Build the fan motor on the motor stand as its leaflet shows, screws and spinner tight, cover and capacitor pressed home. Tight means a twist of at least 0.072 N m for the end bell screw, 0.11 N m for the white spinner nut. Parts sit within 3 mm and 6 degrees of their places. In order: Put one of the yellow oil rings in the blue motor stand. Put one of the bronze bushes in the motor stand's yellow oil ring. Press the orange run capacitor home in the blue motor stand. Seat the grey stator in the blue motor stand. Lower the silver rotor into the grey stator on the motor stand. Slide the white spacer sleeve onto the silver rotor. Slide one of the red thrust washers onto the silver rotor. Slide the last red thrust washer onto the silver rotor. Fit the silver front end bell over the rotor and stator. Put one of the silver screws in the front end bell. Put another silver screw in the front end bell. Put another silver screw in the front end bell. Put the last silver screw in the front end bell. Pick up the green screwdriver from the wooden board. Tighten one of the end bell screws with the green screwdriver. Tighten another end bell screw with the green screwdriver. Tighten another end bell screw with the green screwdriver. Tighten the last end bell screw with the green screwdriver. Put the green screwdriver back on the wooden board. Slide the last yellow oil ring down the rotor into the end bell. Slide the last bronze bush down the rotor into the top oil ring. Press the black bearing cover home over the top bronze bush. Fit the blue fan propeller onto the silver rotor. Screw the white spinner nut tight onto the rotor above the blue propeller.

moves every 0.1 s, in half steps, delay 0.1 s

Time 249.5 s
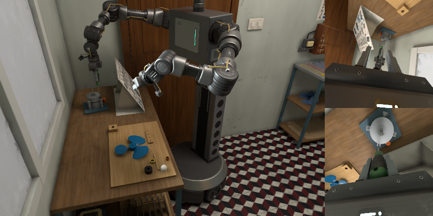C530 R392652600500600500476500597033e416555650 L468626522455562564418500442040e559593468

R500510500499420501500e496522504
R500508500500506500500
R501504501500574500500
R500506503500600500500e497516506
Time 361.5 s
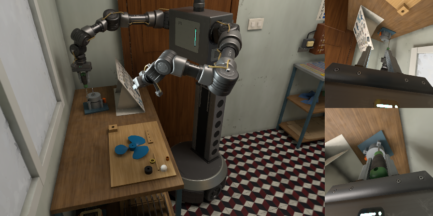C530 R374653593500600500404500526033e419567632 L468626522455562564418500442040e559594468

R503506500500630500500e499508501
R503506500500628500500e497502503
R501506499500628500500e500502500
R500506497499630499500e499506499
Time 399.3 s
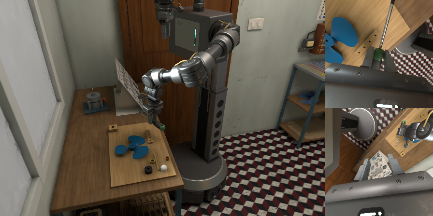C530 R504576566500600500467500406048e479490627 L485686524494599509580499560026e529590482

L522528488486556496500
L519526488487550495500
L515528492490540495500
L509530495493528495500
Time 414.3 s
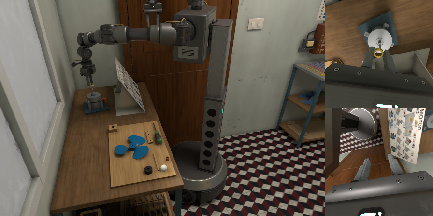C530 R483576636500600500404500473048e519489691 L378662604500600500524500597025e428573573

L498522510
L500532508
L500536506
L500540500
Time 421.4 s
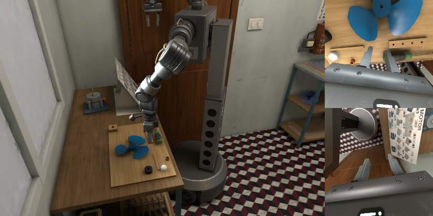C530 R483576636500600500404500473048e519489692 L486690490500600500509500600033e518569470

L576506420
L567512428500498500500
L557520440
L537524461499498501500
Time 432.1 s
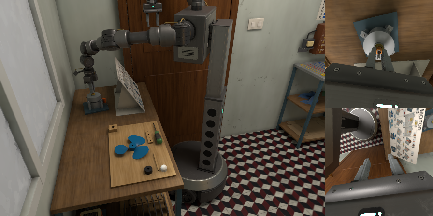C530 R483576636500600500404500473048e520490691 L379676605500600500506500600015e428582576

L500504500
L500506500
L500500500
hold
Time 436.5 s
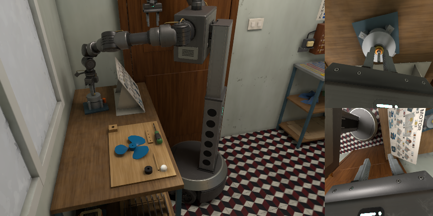C530 R483576636500600500404500473048e520490691 L380679605497600500507500600024e428583574

hold
hold
L500476500
L500450497
L506420489
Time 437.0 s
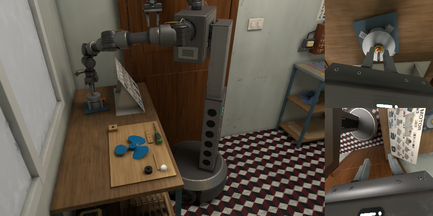C530 R483576636500600500404500473048e520490691 L379674605497600500507500600024e428580572

L518414475500500500530
L535436449
L552474423
L560514408
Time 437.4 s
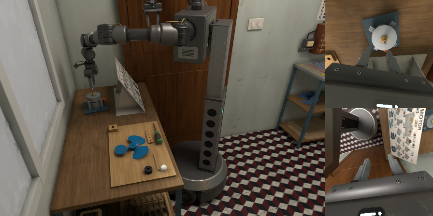C530 R483576636500600500404500473048e520490691 L386662596496600500507500600053e428570555

L560538408
L559554411
L558558418
L556562419
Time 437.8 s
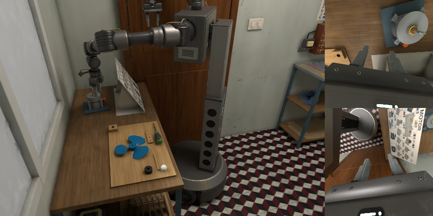C530 R483576636500600500404500473048e520490691 L397671578496600500507500600054e432575534

L556562419e529528428
L558560415500500497500e533522429
L558556412
L559548411
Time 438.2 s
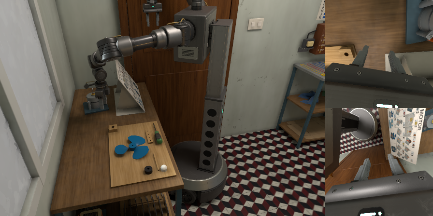C530 R483576636500600500404500473048e520490691 L409683561498600500507500600054e439580519

L561540409
L562524408
L564514404
L567506401
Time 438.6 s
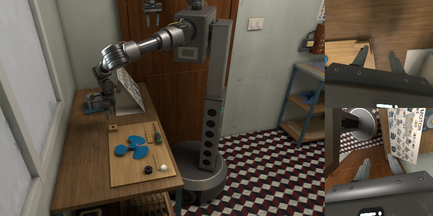C530 R483576636500600500404500473048e519490691 L423689540498600500507500600054e451582503

L567504401
L566502403499500499500
L566500403
L566498403
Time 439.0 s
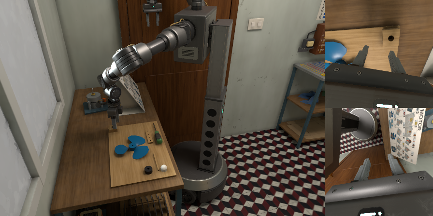C530 R483576636500600500404500473048e519490691 L434690522498600500507500600054e467580488

L566498403
L564500404
L567500404
L566500403500498497500
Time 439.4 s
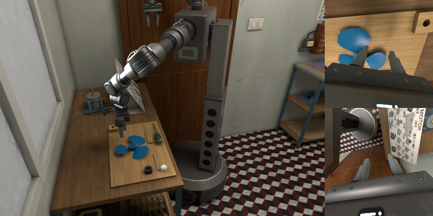C530 R483576636500600500404500473048e519490691 L448690503498600500507500600054e485577478

L566498403e588486472
L564500404e583492476
L567500404
L566500403
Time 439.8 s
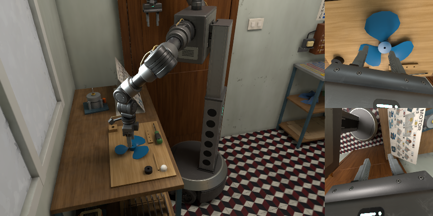C530 R483576636500600500404500473048e519490691 L461690483499600500506500600054e502575472

L564500404
L566500403e554488494
L564500404e548492494
L558508412e534500496
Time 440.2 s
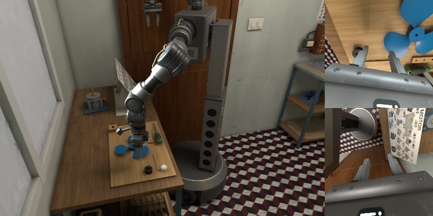C530 R483576636500600500404500473048e519490691 L475690461499600500506500600054e513572470

L549518426
L534526451
L518526473499500499500
L508516490
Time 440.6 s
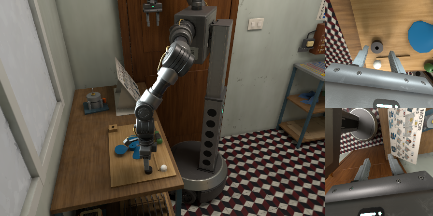C530 R483576636500600500404500473048e520490691 L482695452500600500506500600054e514574470

hold
hold
hold
hold
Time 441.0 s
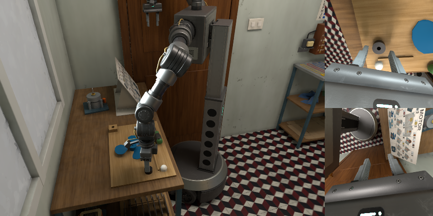C530 R483576636500600500404500473048e520490691 L482695452500600500506500600054e513574470

L497512500
L497524500
L497526500
L499518499
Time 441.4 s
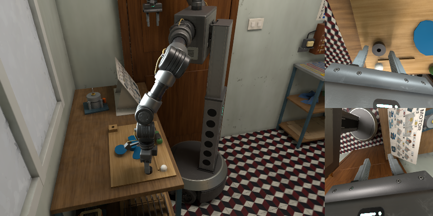C530 R483576636500600500404500473048e520490691 L481699452500600500506500600054e510576471

L499510496499500501500e464494503
L500510500e446486506
L504510504500500500500e454492506
hold
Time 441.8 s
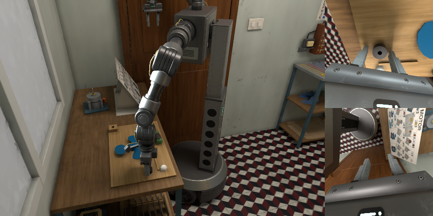C530 R483576636500600500404500473048e520490691 L481701452500600500506500600054e502575472

hold
hold
hold
hold
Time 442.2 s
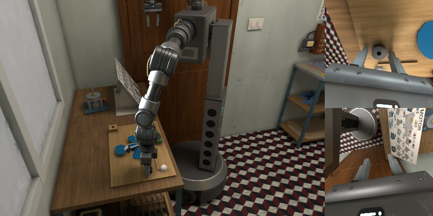C530 R483576636500600500404500473048e520490691 L482701451500600500506500600054e502575472

L500500503500500500474
hold
hold
hold
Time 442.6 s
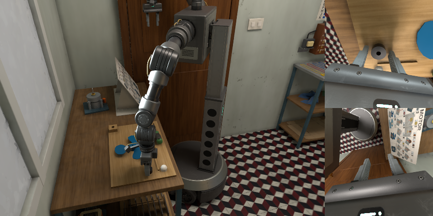C530 R483576636500600500404500473048e520490691 L481701452500600500506500600037e502575472

hold
hold
L500498500
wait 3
L495482510
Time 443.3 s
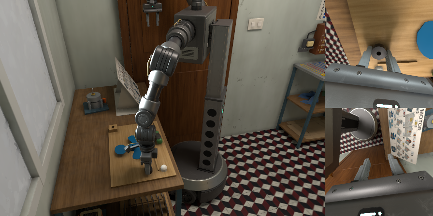C530 R483576636500600500404500473048e520490691 L481701452500600500506500600037e502575472

Re500500500 L486466523e520476495
L469458550
L451462574
L438468589
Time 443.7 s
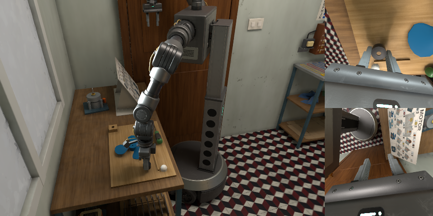C530 R483576636500600500404500473048e520490691 L477695458499600499506501600037e506570472

L438474592501502499500
L436482593
L437486595
L436492596
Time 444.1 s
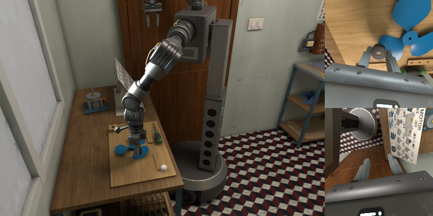C530 R483576636500600500404500473048e520490691 L465690477500600500507500600037e500571473

L437494595
L437498595
L437500595
L436500596
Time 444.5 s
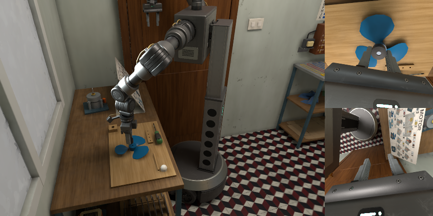C530 R483576636500600500404500473048e520490691 L450689498500600500507500600037e488576476

L434500597
L436500596
L437500595e417520548
L437498595
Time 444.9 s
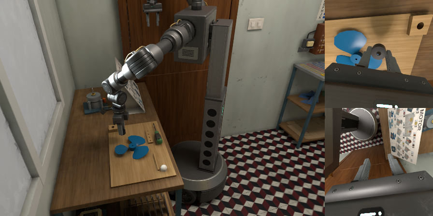C530 R483576636500600500404500473048e520490691 L438689518500600500507500600037e472582485

L435496595
L439498596
L437494595
L439486593
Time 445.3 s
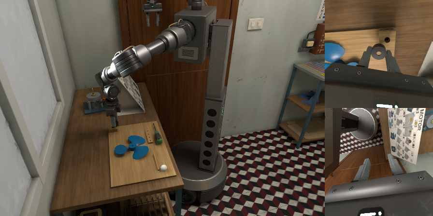C530 R483576636500600500404500473048e520490691 L425689537500600500507500600037e456585498

L439474593
L441464589
L442454588e441478575
L445446585e447466573
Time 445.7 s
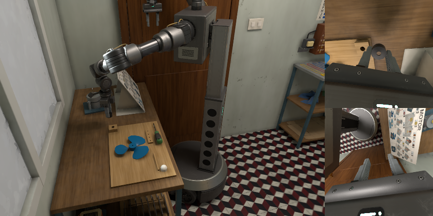C530 R483576636500600500404500473048e520490691 L414683553500600500507500600037e444584512

L447440581
L448438580
L447438581e461460579
Re497498500 L448440580e460448587
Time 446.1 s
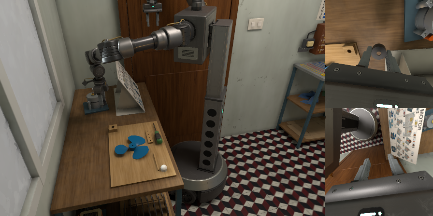C530 R483576636500600500404500473048e520490691 L403671570500600500507500600037e435577527

L445440579e466444590
L445442582e471446596
L444446584e477456602
L444458584
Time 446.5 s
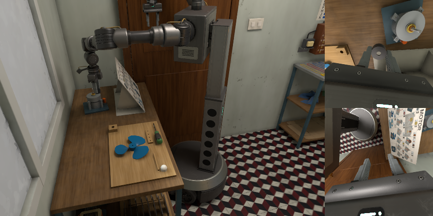C530 R483576636500600500404500473048e519490691 L392660586500600500507500600037e429567547

L444472584
L451496574
L460518560
L476528538
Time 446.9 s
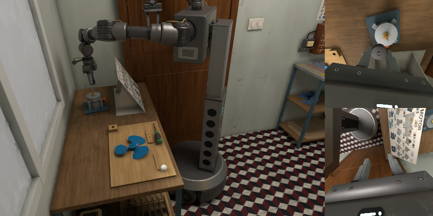C530 R483576636500600500404500473048e520490691 L381656603500600500507500600037e427568569

L488528516
L497520503
L500516497
L500510500
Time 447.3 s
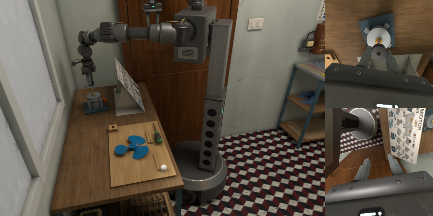C530 R483576636500600500404500473048e520490691 L379661605500600500507500600037e428571573

L500510500
hold
hold
hold
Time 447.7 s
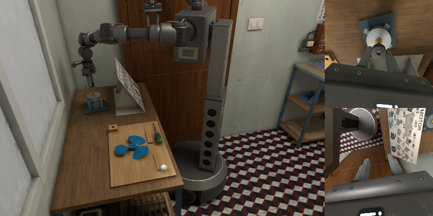C530 R483576636500600500404500473048e520490691 L379662605500600500507500600037e428572573

L501500499
hold
L501502501
L500506500
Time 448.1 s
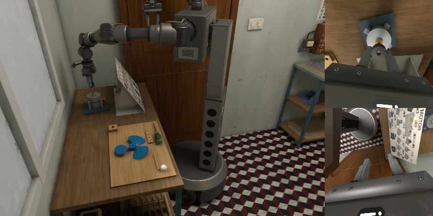C530 R483576636500600500404500473048e520490691 L379662605500600500507500600037e428572573

L500510500
L500512500
L500512500
L500510500
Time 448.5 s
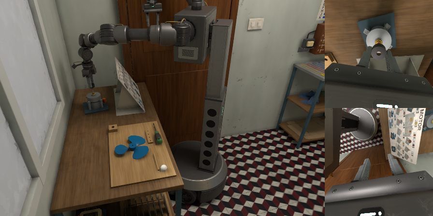C530 R483576636500600500404500473048e520490691 L379665605500600500507500600037e428574574

L500510500
L500510500
L501512501
L501512501
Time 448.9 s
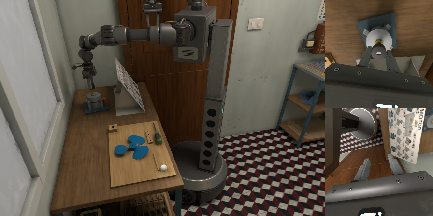C530 R483576636500600500404500473048e520490691 L379667605500600500507500600037e428575574

L500512500
L500510500
L500510500
L500510500
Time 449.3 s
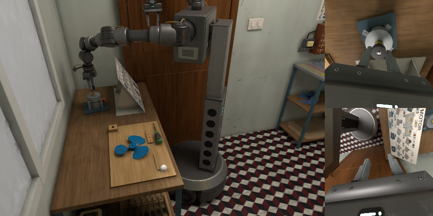C530 R483576636500600500404500473048e520490691 L379669605500600500507500600037e428577575

L500512500
L500512500
L500512500
L500510500
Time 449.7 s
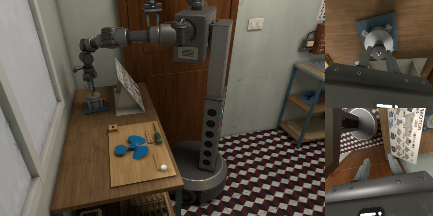C530 R483576636500600500404500473048e520490691 L379671605500600500507500600037e428579576

L500510500
L500510500
L501512501
L501512501
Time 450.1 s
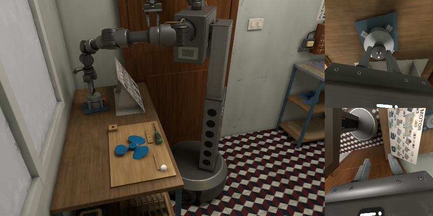C530 R483576636500600500404500473048e520490691 L379674605500600500507500600037e428581576

L500510500
L500510500
L500510500
L500510500
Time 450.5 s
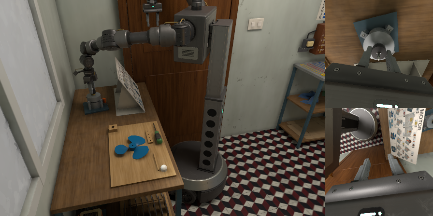C530 R483576636500600500404500473048e520490691 L379676605500600500507500600037e428582577

L500508500
L501506501
L500506500
L500508500
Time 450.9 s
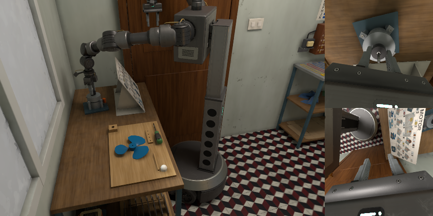C530 R483576636500600500404500473048e520490691 L379678605500600500507500600037e429583577

L500508500
hold
hold
hold
